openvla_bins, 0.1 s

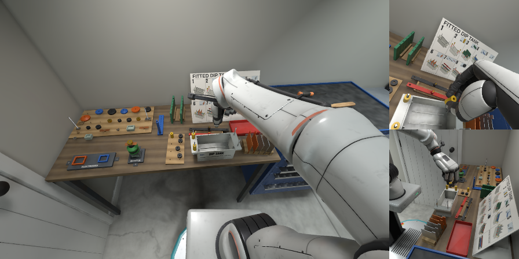R 104 -38 698, -1 67 74, 23 -72 66, 6, tips 22 51 176, 34 78 178, 9 79 178, -14 60 80, -31 60 72. Base. Camera 710, 0 -66 -75

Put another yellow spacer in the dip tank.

147 127 132 128 125 125 0 128 128 128 128 128 128 128 128 128 128 128 128 128 128 128 128 128 128
